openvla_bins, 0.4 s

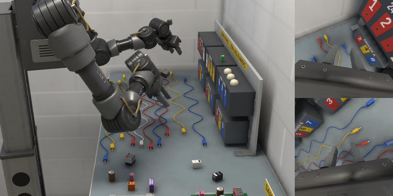R 78 9 1646, 55 67 50, -18 68 -71, 37. L 143 -234 2084, 43 46 78, 79 24 -57, 37. Base. Camera 813, -2 -91 -41

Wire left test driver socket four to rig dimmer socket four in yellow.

147 151 129 104 171 157 86 123 145 179 123 103 121 86 128 128 128
